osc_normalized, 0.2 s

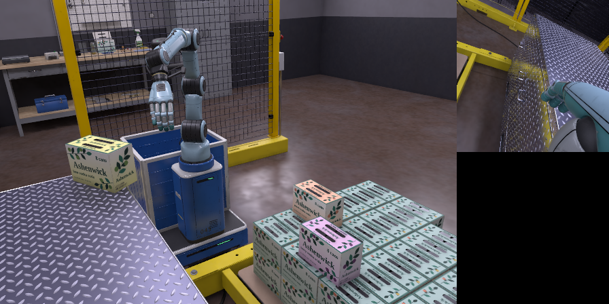R 680 -279 1053, -1 8 -100, 92 -40 -4, 114, tips 18 -38 129, 25 149 131, 5 149 132, -15 148 128, -34 141 108. Camera 2004 -750 1485, -81 44 -38, 49 87 -4

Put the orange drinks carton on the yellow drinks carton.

[0.050, 0.218, -0.054, 0.004, 0.001, 0.222, -1.00, 0.000, 0.000, 0.000, 0.000, 0.000, 0.000, 0.000, 0.000, 0.000, 0.000, 0.000, 0.000, -0.002, 0.009, -0.009]
